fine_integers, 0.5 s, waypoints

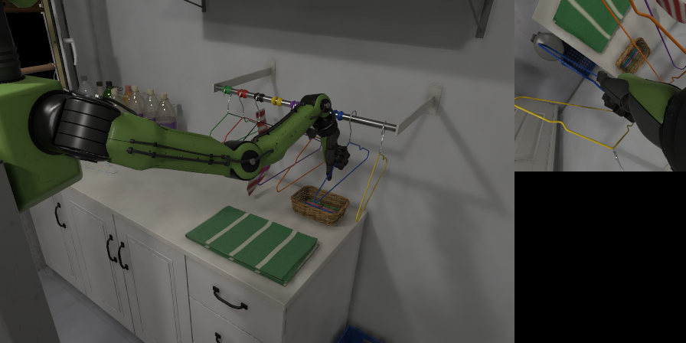R 611 -584 1231, 0 -88 -48, 45 43 -79, 0, tips 54 100 78, 23 46 56, 5 45 53, -13 42 46. Base. Camera -416 -718 1733, 82 35 -46, 40 -92 2
61089,-58364,123132,5741,24470,-14574,0,5423,9990,7779,2280,4643,5590,501,4482,5310,-1254,4208,4641,0,0,0

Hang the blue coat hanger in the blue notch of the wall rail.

60421,-55897,125499,5893,24533,-14550,0,5483,10005,7767,2305,4869,5543,501,4734,5190,-1274,4421,4553,0,-1,-2
